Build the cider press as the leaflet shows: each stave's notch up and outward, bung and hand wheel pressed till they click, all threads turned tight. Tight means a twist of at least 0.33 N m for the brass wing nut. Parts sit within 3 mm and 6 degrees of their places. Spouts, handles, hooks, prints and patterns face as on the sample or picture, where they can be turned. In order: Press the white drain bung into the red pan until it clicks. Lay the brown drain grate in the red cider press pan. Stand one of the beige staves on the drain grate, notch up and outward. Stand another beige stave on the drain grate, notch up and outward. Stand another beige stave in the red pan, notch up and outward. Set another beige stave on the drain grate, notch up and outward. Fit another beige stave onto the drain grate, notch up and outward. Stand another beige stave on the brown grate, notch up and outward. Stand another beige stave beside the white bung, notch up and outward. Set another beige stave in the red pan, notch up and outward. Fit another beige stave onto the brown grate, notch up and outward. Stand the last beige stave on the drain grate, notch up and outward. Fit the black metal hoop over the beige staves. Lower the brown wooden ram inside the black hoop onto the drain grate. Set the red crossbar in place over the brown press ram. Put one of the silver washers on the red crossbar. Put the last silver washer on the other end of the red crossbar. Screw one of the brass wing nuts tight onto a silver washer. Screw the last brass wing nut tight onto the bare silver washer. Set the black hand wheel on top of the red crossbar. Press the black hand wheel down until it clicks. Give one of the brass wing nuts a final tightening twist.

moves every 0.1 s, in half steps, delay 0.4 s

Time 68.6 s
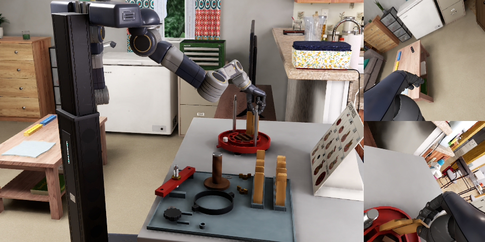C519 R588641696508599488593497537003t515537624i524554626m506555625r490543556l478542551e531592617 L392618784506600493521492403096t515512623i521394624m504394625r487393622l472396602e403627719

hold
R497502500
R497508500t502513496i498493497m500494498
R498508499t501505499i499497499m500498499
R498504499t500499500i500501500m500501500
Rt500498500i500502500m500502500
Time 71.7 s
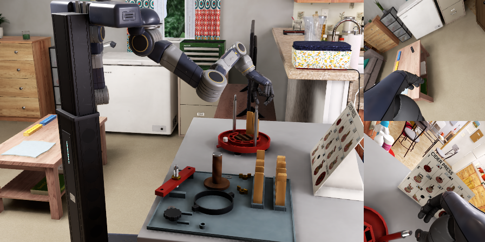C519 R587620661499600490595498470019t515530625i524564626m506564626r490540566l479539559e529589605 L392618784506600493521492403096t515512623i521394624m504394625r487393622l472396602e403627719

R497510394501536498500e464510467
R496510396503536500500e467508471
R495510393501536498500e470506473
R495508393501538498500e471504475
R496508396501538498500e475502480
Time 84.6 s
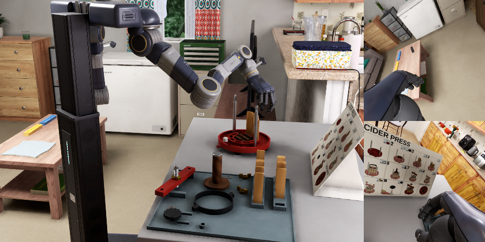C519 R588622642507600502560497420019t515530624i524564625m506564626r490540566l479539560e523594602 L392618784506600493521492403096t515512623i521394624m504394625r487393622l472396602e403627719

R496512396501526498500e468504469
R496510396501526498500
R497510397501526498500
R497512397501526496500
R495514398501528496500e480496480
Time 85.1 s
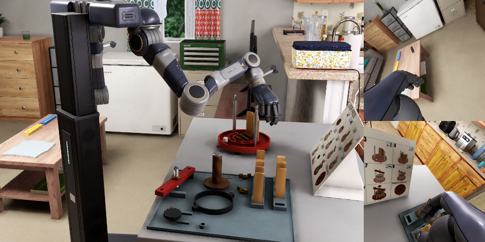C519 R588625613509600502538498408019t515530624i524564625m506564626r490540566l479539560e513597591 L392618784506600493521492403096t515512623i521394624m504394625r487393622l472396602e403627719

R495516398500528497500
R496520399500528497500
R497528404501530496500
R496540416501532496500
R495546435500528497500
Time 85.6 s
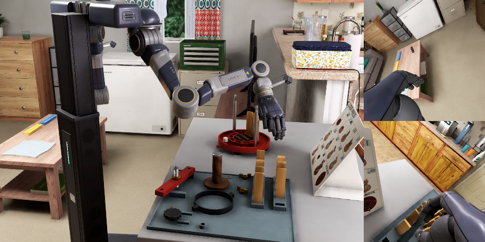C519 R587629585512599501514499401019t515530624i524564625m506564626r490540566l479539560e506597585 L392618784506600493521492403096t515512623i521394624m504394625r487393622l472396602e403627719

R497542463500520497500e509498504
R498530486498514499500
R497514498
hold
hold
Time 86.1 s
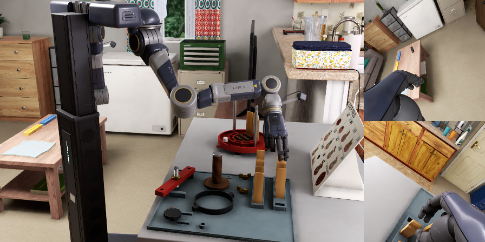C519 R587639561514599498486500401019t515530624i524564625m506564626r490540566l479539560e505597584 L392618784506600493521492403096t515512623i521394624m504394625r487393622l472396602e403627719

hold
R496508499501500498500
R496520499
R496524499
R496520502500498500500t500503500i500496500m500495500
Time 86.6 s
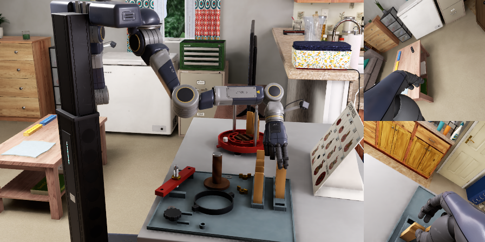C519 R587643559514599497480500402019t515530624i524564625m506564626r490540566l479539560e506597585 L393618784506600493521492403096t515512623i521394624m504394625r487393622l472396602e403627719

R497514500t500504500i500495500
R497508500t500504500i500495500m500494500
Rt500504500i500494500m500494500
Rt500504500i500495500m500494500
Ri500494500m500494500
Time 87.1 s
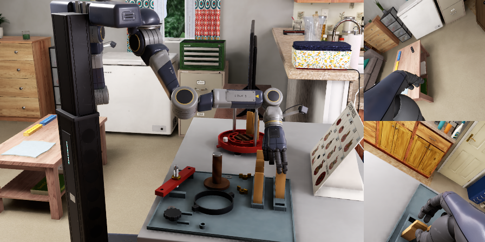C519 R587648559515599497481500402018t515530624i524563625m506563626r490540566l479539560e505599586 L392618784506600493521492403096t515512623i521394624m504394625r487393622l472396602e403627719

Rt501500500i500495500m500498499
R498496499t501507498i499497499m500497498r500500499l500500499
R498482499t501514495i498495497m499495496r500500497l500500497
R497466500t502519493i498494496m499493496l501500497
R497460500r500500497
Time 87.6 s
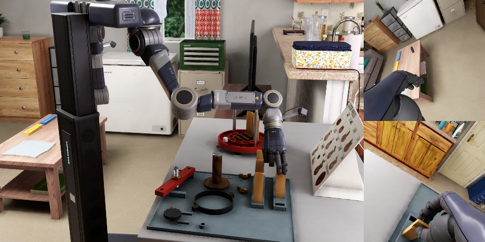C519 R587649559515599497481500402005t515535625i524555626m506555626r490540566l479539560e505599587 L392618784506600493521492403096t515512623i521394624m504394625r487393622l472396602e403627719

R496466499i498492497m500491496r500500497l501501497
R496478499i498491497
Rm499491496r500500497l500500498
Rr500500497l500500498
hold
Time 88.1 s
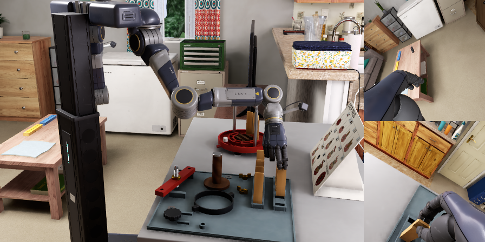C519 R587644559515599497481500402003t515537624i524555625m506554625r490540563l479539557e506598586 L393618784506600493521492403096t515512623i521394624m504394625r487393622l472396602e403627719

R497494500
R497478500t501516494r500501498l500501498e501490491
R497454500e505482486
R497426500e509476484
R497408508r499501499l500501499e512470484
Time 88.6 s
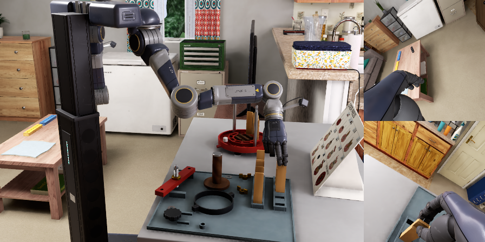C519 R587641559515599498481500402003t515537624i523555625m506554625r490540559l479540553e506597585 L393618784506600493521492403096t515512623i521394624m504394625r487393622l472396602e403627719

R493402524500496500500e512470487
R490410545500492500500e511476491
R486436571500486500500r500502499e510490500
R484464594500482500500e507506510
R483490603499482502500e507516517
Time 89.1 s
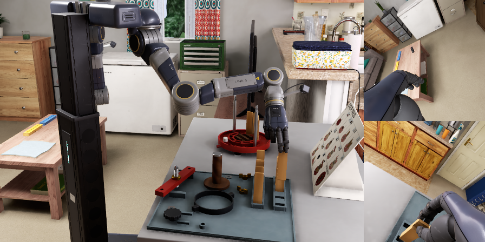C519 R587630559515599497481500402003t515537624i523555625m506554625r490541557l479541551e507592582 L392618784506600493521492403096t515512623i521394624m504394625r487393622l472396602e403627719

R483506606499482502500e508518520
R483510606500480500500e510490500
R483512606500480500500e517456483
R481512602500482500500e528446485
R481512602502480501500e538452502
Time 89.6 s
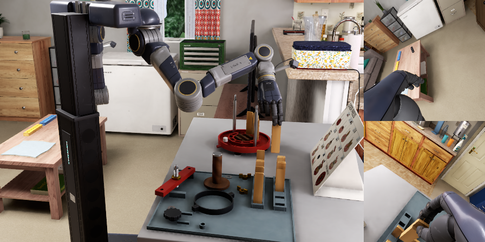C519 R584613577515599498492500400003t515537624i523555625m506554625r490543556l478542551e509591583 L392618784506600493521492403096t515512623i521394624m504394625r487393622l472396602e403627719

R481512605500480503500e542460513
R483512606499480502500e547466527
R483512606500480500500e549472538
R481510605500482500500e549478545
R481510605500482500500e549482555
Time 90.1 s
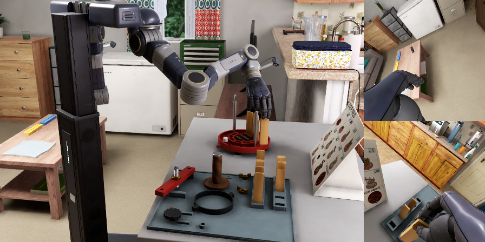C519 R579616609515599500512498401003t515537624i523555625m506554625r490543556l478542551e515583582 L392618784506600493521492403096t515512623i521394624m504394625r487393622l472396602e403627719

R483510603500480500500e547484561
R483512603500480500500t500516494m500492496e549470565
R481512605500480500500e551454573
R481510605500480500500e548444581
R483510603500480500500e540446588
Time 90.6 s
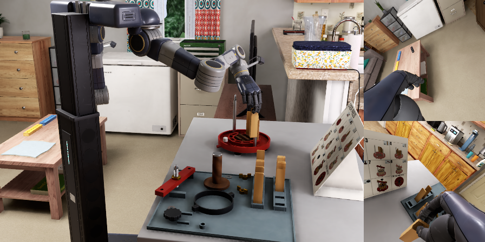C519 R575620638514599501530497405003t515537624i523555625m506554625r490543556l478542551e529576593 L392618784506600493521492403096t515512623i521394624m504394625r487393622l472396602e403627719

R483512603502482501500e529468590
R483514603502482501500
R483520603500480500500
R483528599500480500500
R486538588500482500500e496518581
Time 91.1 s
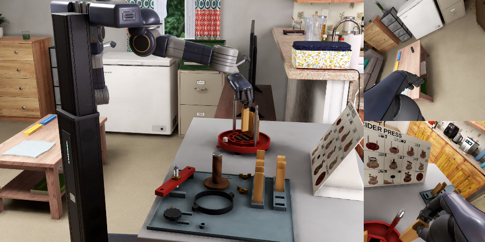C519 R571624667514599503547496412003t515537624i523554625m507554625r490543556l478542551e541564614 L392618784506600493521492403096t515512623i521394624m504394625r487393622l472396602e403627719

R486546574500486500500e492518573
R492544546500492500500e491520547
R496538519501496498500e493520524
R498520503501498498500
hold
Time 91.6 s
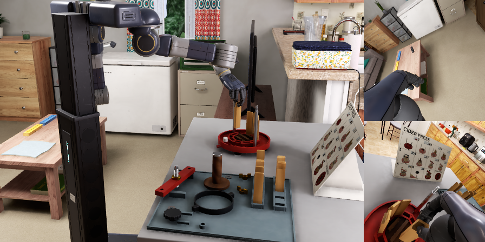C519 R567631694513599505562496422003t515537624i523554625m507554625r490543556l478542551e543566638 L392618784506600493521492403096t515512623i521394624m504394625r487393622l472396602e403627719

hold
hold
R498508499
R498514499
R498516499
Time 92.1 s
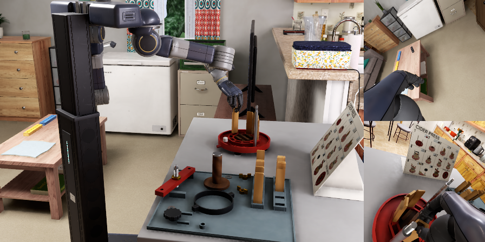C519 R566639701513599505565495424003t515537624i523554625m507554625r490543556l478542551e542570644 L392618784506600493521492403096t515512623i521394624m504394625r487393622l472396602e403627719

R498514499
R498508499
R498502499
hold
hold
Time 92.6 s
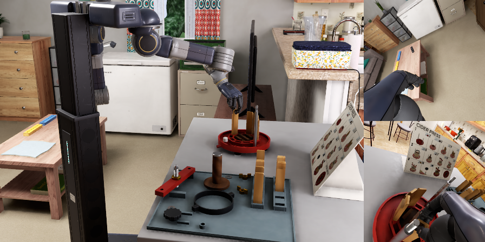C519 R566641701513599505565496424003t515537624i523554625m507554625r490543556l478542551e541572645 L392618784506600493521492403096t515512623i521394624m504394625r487393622l472396602e403627719

hold
hold
R500500497
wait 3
R497504498
R497508498t501512496i499494498m499494497
R498508499t500504499i500498499m500498499
Rt500499500i500501500m500501500
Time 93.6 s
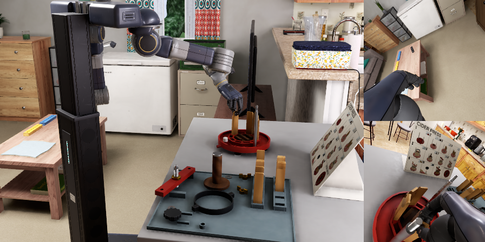C519 R566643701513599505565496424003t515537624i523554625m507554625r490543556l478542551e541572645 L392618784506600493521492403096t515512623i521394624m504394625r487393622l472396602e403627719

Rt500498500i500502500m500502500
Rt500497500i500503500m500503500
Rt500496500i500504500m500504500
Rt500494500i500507500m500508500r500498504l500499504
Rt500497500r500499504l500499503
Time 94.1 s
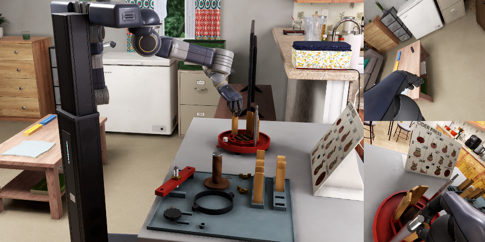C519 R566644701513599505565496424005t515535624i524555626m507555626r490543556l478542551e541573645 L392618784506600493521492403096t515512623i521394624m504394625r487393622l472396602e403627719

Rr500498507l501498506
R498496499l500500503
R500478497r500500504l500500503
R500458490500502500500r500500502l500500502
R501444464499508502500r500500502e511470471
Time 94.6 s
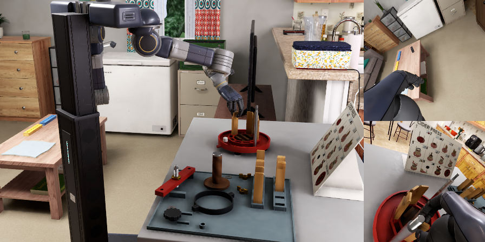C519 R566645701513599505565496424018t514529624i524562625m507563626r490541559l478541553e541573645 L392618784506600493521492403096t515512623i521394624m504394625r487393622l472396602e403627719

R505442435498516503500r500500502e512468452
R510462411498524503500r500500502l501500501e508482434
R511486395499526504500e502496422
R510498389499528504500e495504415
R510500389499528504500l500499501e489502419
